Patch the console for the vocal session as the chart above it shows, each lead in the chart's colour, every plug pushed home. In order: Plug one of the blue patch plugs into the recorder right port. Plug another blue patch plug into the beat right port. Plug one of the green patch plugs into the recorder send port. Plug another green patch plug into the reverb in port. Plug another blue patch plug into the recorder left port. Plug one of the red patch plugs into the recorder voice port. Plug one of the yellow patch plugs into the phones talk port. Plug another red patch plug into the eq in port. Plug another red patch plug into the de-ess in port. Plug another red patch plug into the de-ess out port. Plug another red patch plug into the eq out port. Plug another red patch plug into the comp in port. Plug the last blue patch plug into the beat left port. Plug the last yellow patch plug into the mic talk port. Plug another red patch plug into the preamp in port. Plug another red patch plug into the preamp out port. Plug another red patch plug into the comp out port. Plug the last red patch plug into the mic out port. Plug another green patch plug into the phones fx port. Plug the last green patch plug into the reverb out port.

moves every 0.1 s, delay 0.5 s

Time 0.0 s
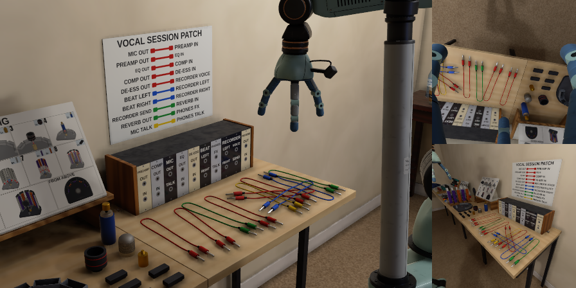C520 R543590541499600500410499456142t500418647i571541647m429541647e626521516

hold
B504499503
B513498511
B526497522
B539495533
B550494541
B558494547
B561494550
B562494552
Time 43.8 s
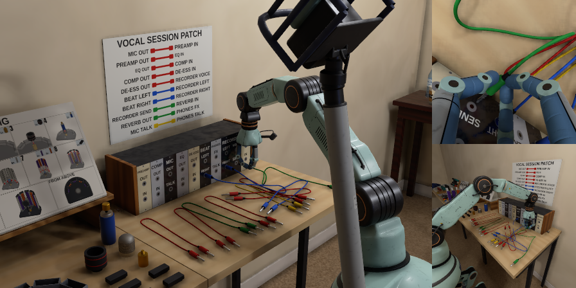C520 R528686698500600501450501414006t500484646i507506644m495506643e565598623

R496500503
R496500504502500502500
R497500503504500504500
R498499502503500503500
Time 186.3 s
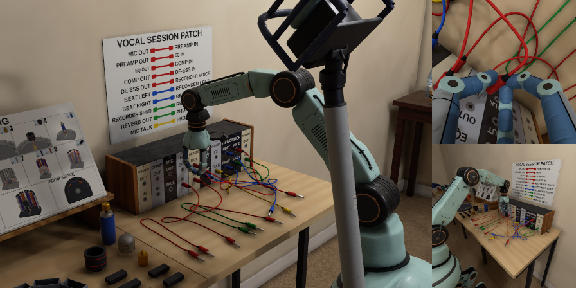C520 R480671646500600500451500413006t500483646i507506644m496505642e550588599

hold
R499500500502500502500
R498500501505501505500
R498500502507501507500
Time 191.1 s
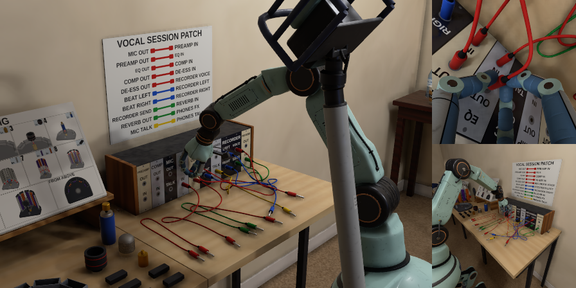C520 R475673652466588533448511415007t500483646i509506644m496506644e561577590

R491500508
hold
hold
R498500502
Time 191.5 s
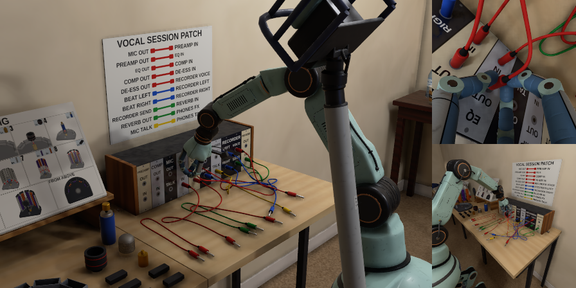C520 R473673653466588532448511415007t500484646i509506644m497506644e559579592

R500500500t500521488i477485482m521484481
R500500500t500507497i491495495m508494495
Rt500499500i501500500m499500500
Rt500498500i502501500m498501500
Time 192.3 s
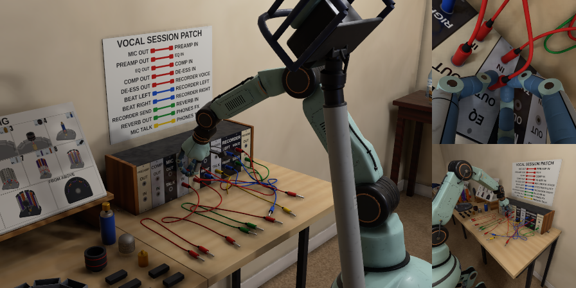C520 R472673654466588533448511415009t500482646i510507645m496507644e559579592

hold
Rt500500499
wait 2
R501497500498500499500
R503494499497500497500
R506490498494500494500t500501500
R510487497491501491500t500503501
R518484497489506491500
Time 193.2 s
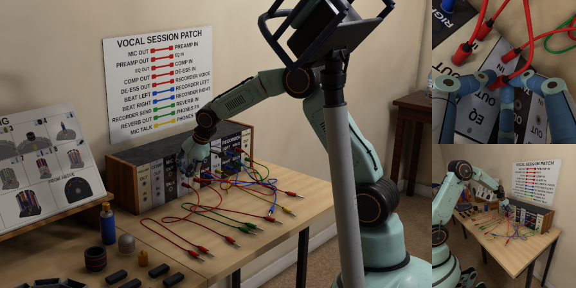C520 R472673654466588533448511415013t500481645i512508645m495509644e559579592

R525484498487513492500t500500501i502500501m492502501
R533486501485523493500i504501502m490502502
R540490503485532493500t500498501m491502502
R545494505486539493500i503501501m494501502
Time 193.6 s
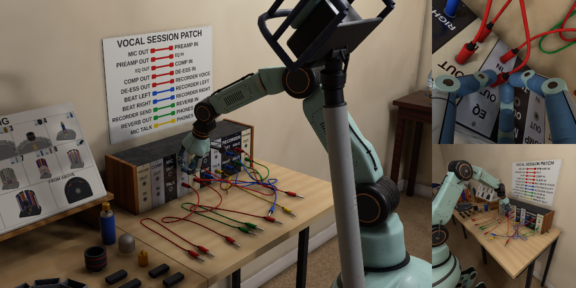C520 R475669653473593525449508415012t500482645i512509645m495508644e559579593

R548498506488543493500
R549502507492545495500t500499500
R550505507495546496500m499500500
R549508507497546498500i501500500
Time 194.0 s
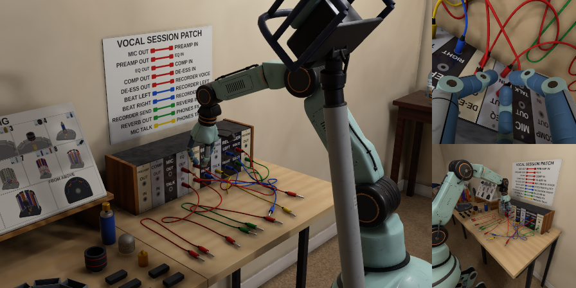C520 R489663653489599511424498435018t500482646i515509646m487510646e562578594

R549510508499545499500
R548513507500544499500
R547515506500545499500
R545518506500545499500
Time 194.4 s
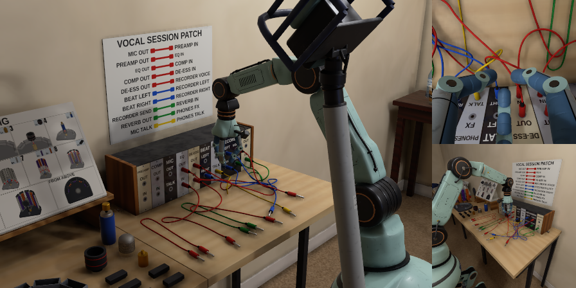C520 R510664656499600501400499496022t500481647i516509647m484510647e568575595

R545521506500546499500
R542524504500545499500
R537525502500544499500
R529525501501542499500
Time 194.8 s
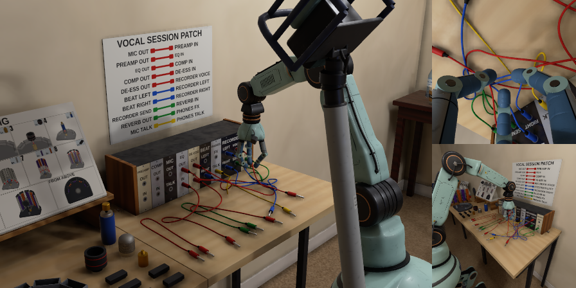C520 R531669659499600500420499560023t500481646i517509647m483510647e576572592

R523524499501539499500
R515521498500530500500
R510517497500521500500
R506513498500512499500
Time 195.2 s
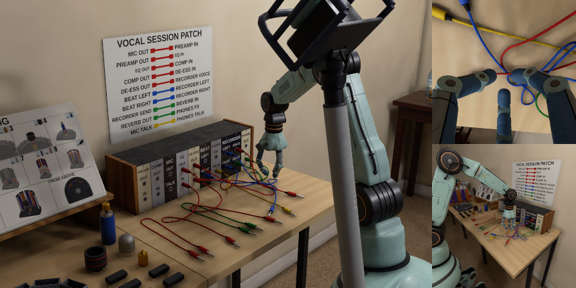C520 R550679660499600499476501597023t500481646i517509647m483510647e580571593

R503508498
R501503499500501500500
hold
R500500500
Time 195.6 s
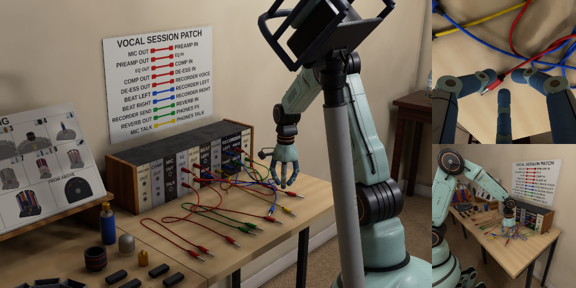C520 R557689660499600500523500597023t500481646i517509647m483510647e580572596

hold
R500500501500498500500
R504500503501493500500
R509501504501489500500
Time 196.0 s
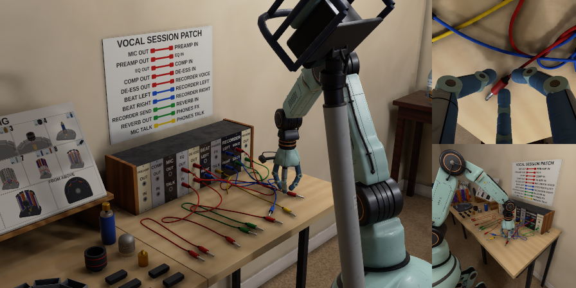C520 R558691659500600500527500596023t500481646i517509647m483510647e580572596

R509505503500491500500
R507509500
R504510498
R502509498
R501508500
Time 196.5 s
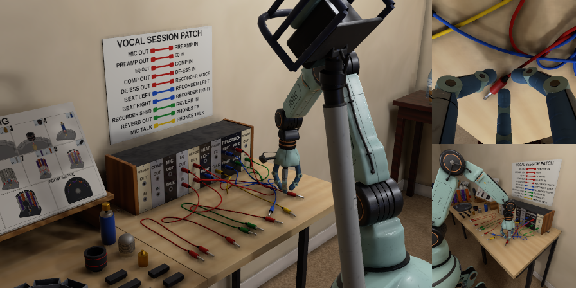C520 R559691660500600500520500598023t500481646i517509647m483510647e580572597

R501506500
R500503500
hold
Ri496498500m504497500
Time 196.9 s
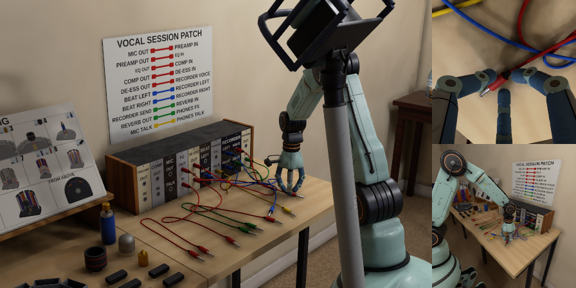C520 R562694660500600500515500599023t500481646i517509647m483510647e580573599

hold
hold
Ri496498500m504498500
Ri496498500m504498500
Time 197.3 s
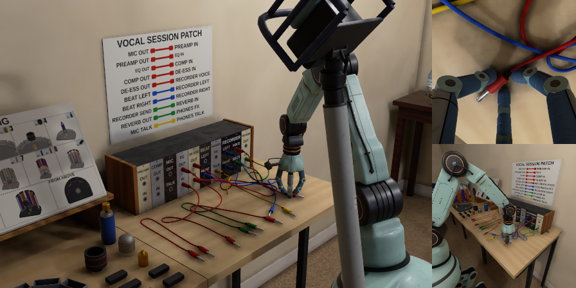C520 R562696660500600500515500599023t500481646i517510646m483510646e580573599

Ri496497500m504498500
Ri496497500m504498500
Ri496497500m499500500
Ri495497500
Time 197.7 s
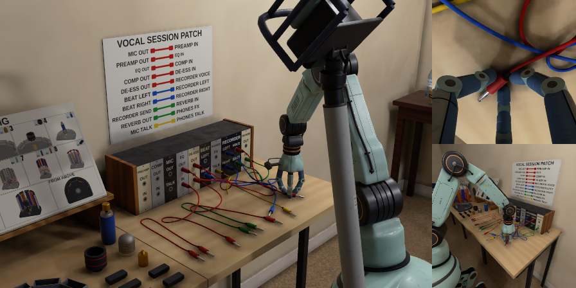C520 R562696660500600500515500599017t500480646i514508646m487507646e580573599

Rt500512495i487492492m514492492
Rt500523488i476485480m527484480
Rt500530481i469481469m534480469
Rm529481472
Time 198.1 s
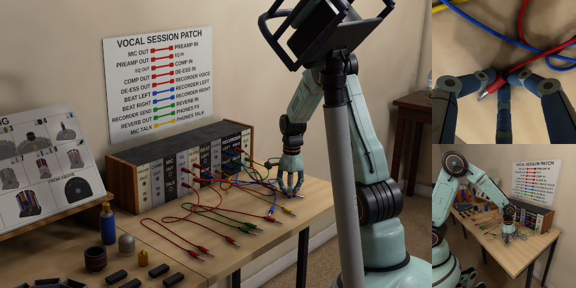C520 R562696660500600500515500599014t500479647i511507647m490506647e580573599

Rt500529482i472483472m530481471
Rt500526485i474484477m528482475
Rt500523487i477486480m525484478
Rt500520489i480487484m522486482
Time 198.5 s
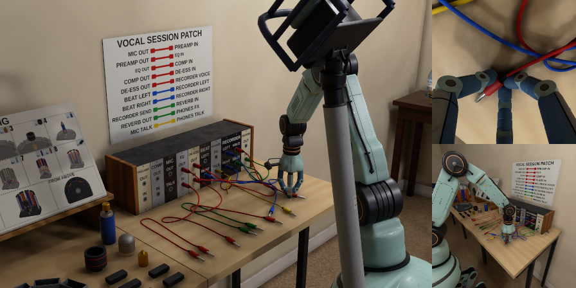C520 R562696660500600500515500599005t500482646i505504644m495504644e580574599

Rt500523488i477486481m524484479
Rt500526485i474484476m527483475
Rt500528483i471483472m530481471
hold
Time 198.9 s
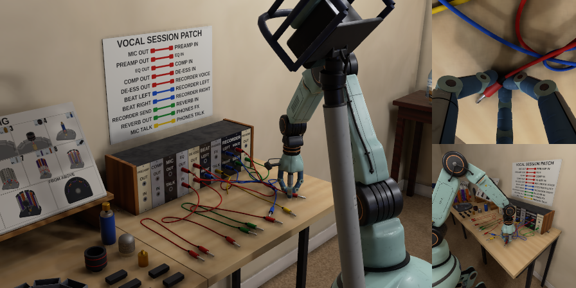C520 R562696660500600500515500599004t500482645i505504644m495505644e580574599

Rt500525485i474484476m527482475
Rt500523487i477486480m524484479
Rt500525485i474484477m527482475
Rt500528483i471483473m529481472
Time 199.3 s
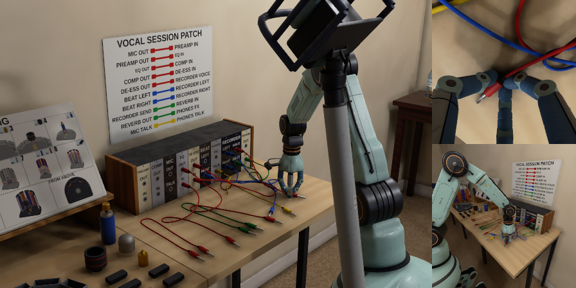C520 R562696660500600500515500599004t500483645i505504644m495505644e580574599

hold
Rt500525485i474484476m527483475
Rt500521489i479487483m522485482
Rt500523487i477486480m524484479
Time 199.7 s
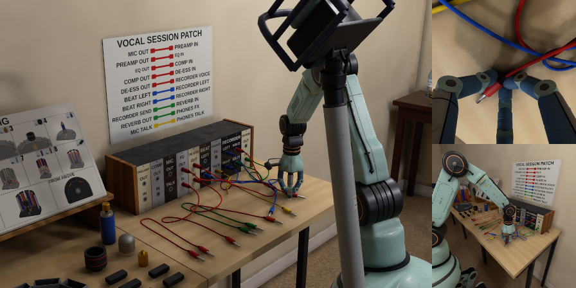C520 R562696660500600500515500599004t500482645i505504644m495505644e580574599

Rt500525485i474484476m527482475
Rt500528483i471483473m529481471
Rt500527484i473483474m528482473
R500500500t500519490i483489486m518487485
R500499500t500506498i501499498m499498498
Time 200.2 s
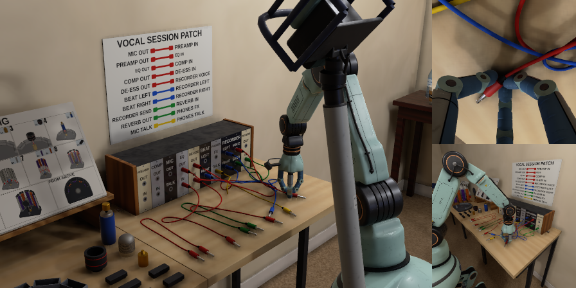C520 R562696660500600500515500599004t500482645i505504644m495505644e580574599

Rt500498501i512506503m488505502
R500499500t500497501m487504502
Ri511505503m487504503
Rm493502501
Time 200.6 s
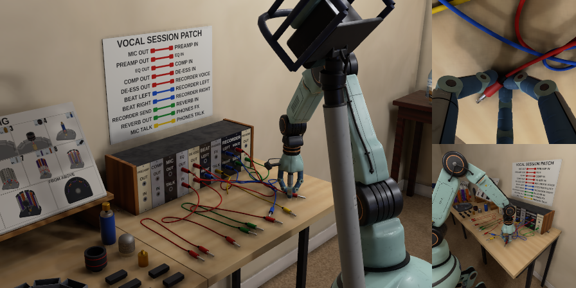C520 R562696660500600500515500599005t500482645i505504644m495505644e580574599

Ri502501500m498501500
Rm501500500
hold
hold
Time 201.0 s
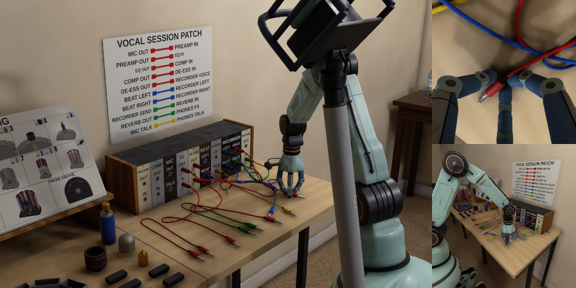C520 R562696660500600500515500599020t500480647i515509646m485509646e580573599

R502500498500501500500t500501500
R503500497500503500500
R502501498
R501502500
R501502500
Rt500505500i496498500m504498500
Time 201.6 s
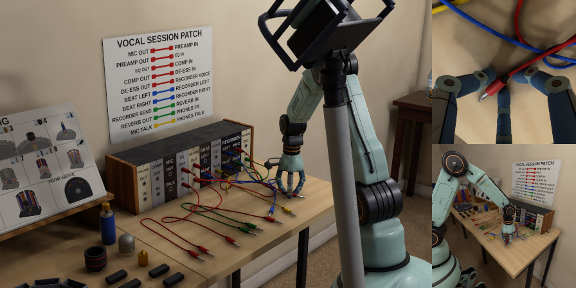C520 R562696660500600500515500599025t500479647i518511646m482510647e580573599

R500502500
Rt500505500i496498500m504497500
Rt500501500i496497500m504497500
Rt500507497i493495496m508495496
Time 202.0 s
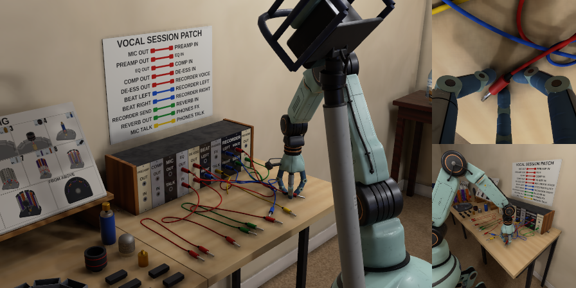C520 R563696659500600500517500598025t500480647i518511646m482510647e580573599

Rt500518490i480488486m521488486
Rt500528482i470482475m530482474
Rt500530480i472481475m526481476
Rt500530480i475481478m520481481
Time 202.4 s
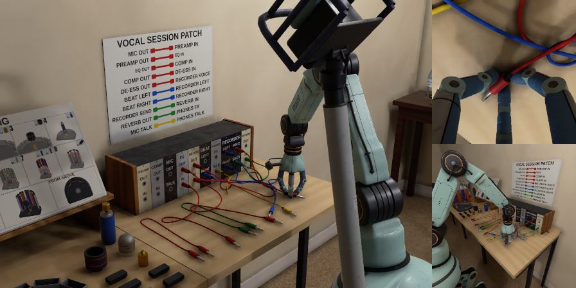C520 R563696659500600500517500599018t500483647i514509647m485509647e580573599

Rt500517489i478489483m520488484
Rt500520487i475488480m523487481
Rt500496505i504504506m495503507
Rt500496504m495503506
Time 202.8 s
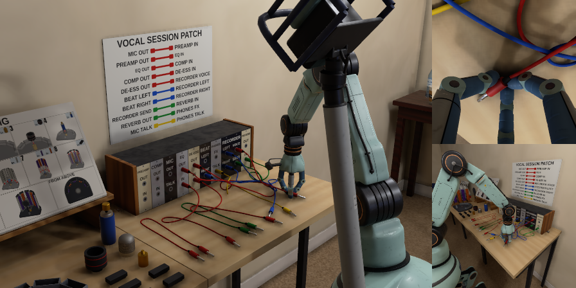C520 R563696659500600500517500599000t500493642i506502641m496502640e580573599

Rt500499503i502503504m497502505
Rt500502501i498499501m501499501
Rt500503501i497499501m503498501
Rt500504500i496498500m503497500
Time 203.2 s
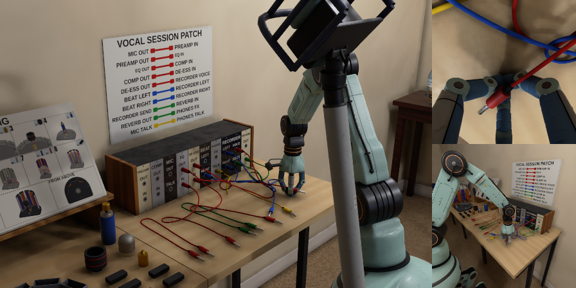C520 R563696659500600500517500599000t500492644i507502642m495503642e580573599

Rt500501500i495498500m504497500
Rt500500499i494497499m505496499
Ri494497499m506496499
Ri493497499
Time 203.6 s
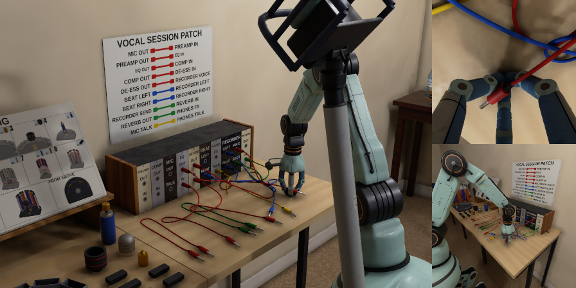C520 R563696659500600500517500599001t500492647i508504647m493505647e580573599

R500500500t500514493i483491488m517491488
Rt500526485i470484474m530484474
Rt500532477i463480461m537480461
Ri464481463m536480463
